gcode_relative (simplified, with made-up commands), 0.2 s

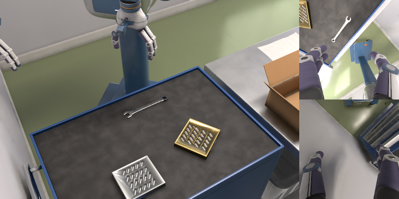R 663 -225 158, 1 0 -100, 0 100 0, 126, tips 0 -75 146, 12 74 147, -12 74 147. L 558 236 215, -1 0 -100, -15 -99 0, 108, tips 0 63 146, 12 -62 147, -12 -62 147. Camera 1349 522 839, -67 -20 -71, -27 96 -2

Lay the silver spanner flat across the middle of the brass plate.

T2 G91 G1 X10.8 Y10.5 Z-30.4 A0.1 B-0.3 C-8.3 S92.5
T2 M100 (thumb) 0.0 -3.6 -0.1
T2 M100 (index) 0.0 8.8 -0.1
T2 M100 (middle) 0.0 8.8 -0.1
